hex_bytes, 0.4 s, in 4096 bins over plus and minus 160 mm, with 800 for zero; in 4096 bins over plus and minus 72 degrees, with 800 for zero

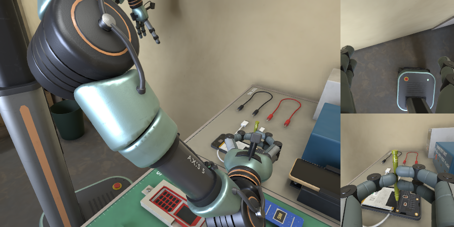R 201 316 432, 43 1 90, 90 -1 -43, 0, tips 0 -10 130, 12 6 131, -12 7 131. L -96 238 1097, 31 93 20, 54 0 -84, 126, tips 0 75 145, 12 -74 147, -12 -74 147. Base. Camera 398, 0 51 86, 100 0 0

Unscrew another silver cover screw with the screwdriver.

83981C7F45358027FBFFF8008008008008008008008008007FD8017FD800800800000800800800800800800800800800800800800
